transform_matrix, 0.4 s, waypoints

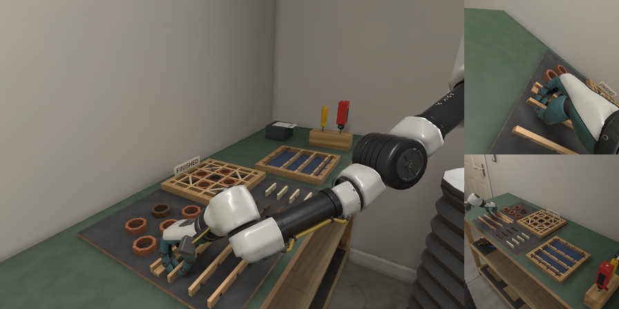R 712 -128 28, 15 -5 -99, 77 -61 15, 10, tips 15 34 124, 24 59 125, 6 59 125, -10 40 66, -21 39 60. Base. Camera 633 346 469, -9 -93 -36, -99 11 -2
matrix: 0.614 0.774 0.154 0.712 0.787 -0.615 -0.050 -0.128 0.056 0.151 -0.987 0.028; gripper: 0.010; thumb: 0.015 0.034 0.124; index: 0.024 0.059 0.125; middle: 0.006 0.059 0.125; ring: -0.010 0.040 0.066; little: -0.021 0.039 0.060
base: 0.000 0.000 0.000

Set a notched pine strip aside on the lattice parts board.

matrix: 0.614 0.774 0.153 0.712 0.788 -0.614 -0.049 -0.128 0.056 0.151 -0.987 0.028; gripper: 0.000; thumb: 0.015 0.043 0.124; index: 0.021 0.055 0.125; middle: 0.005 0.053 0.125; ring: -0.010 0.039 0.066
